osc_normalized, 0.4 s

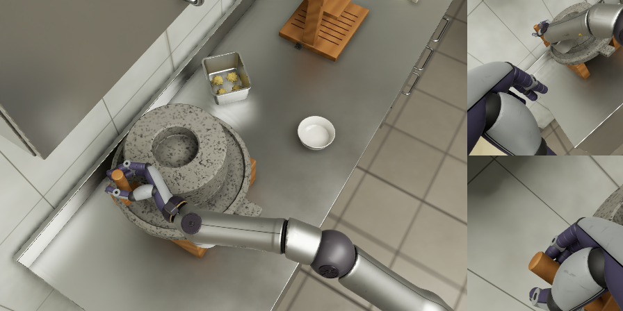R 861 -254 1100, 94 35 -6, 35 -94 0, 22, tips 17 32 137, 24 71 138, 5 69 138, -13 70 134. L 320 29 1253, 0 0 -100, -92 39 0, 106, tips 17 12 136, 28 -115 137, 5 -116 138, -18 -116 134. Camera 416 77 2108, 18 -43 -88, -94 -35 -1

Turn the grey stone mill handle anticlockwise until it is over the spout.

[0.003, -0.003, -0.003, 0.000, 0.000, 0.000, 1.00, 0.016, 0.172, -0.065, -0.008, -0.112, -0.038, 0.000, -0.065, -0.021, -0.002, -0.027, -0.010, 0.000, 0.000, 0.000, 0.000, 0.000, 0.000, -1.00, 0.000, 0.000, 0.000, 0.000, 0.000, 0.000, 0.000, 0.000, 0.000, 0.000, 0.000, 0.000]
